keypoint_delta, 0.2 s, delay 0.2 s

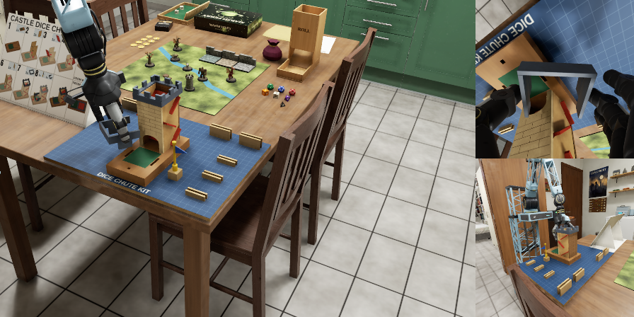R -307 726 1194, 19 97 14, -50 -3 87, 88, tips 0 -56 176, 30 75 178, 0 56 181, -30 74 178. Base. Camera 855, 3 57 82, 100 -5 0

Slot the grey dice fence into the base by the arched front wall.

R532497458502501543470501479t500516499i500500500m500480499r500500500 B500500500
